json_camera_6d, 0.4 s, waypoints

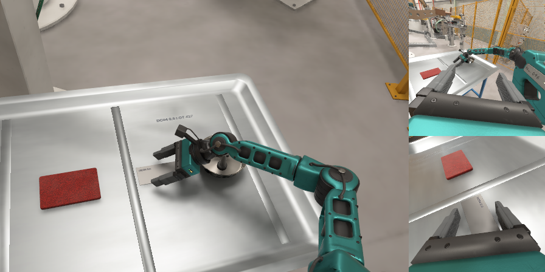R -130 91 1038, -86 34 37, -2 -77 64, 81. L -193 322 426, 48 -52 70, 85 48 -22, 94. Camera 890, 13 -64 -76
{"right": {"position": [-0.130, 0.091, 1.038], "rotation": [-0.501, -0.547, -0.670, -0.025, -0.765, 0.643], "gripper": 0.081}, "left": {"position": [-0.193, 0.322, 0.426], "rotation": [0.223, -0.700, -0.678, 0.846, 0.485, -0.222], "gripper": 0.094}}

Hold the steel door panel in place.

{"right": {"position": [-0.132, 0.099, 1.047], "rotation": [-0.502, -0.546, -0.670, -0.023, -0.767, 0.642], "gripper": 0.081}, "left": {"position": [-0.193, 0.322, 0.426], "rotation": [0.223, -0.699, -0.679, 0.846, 0.485, -0.222], "gripper": 0.094}}
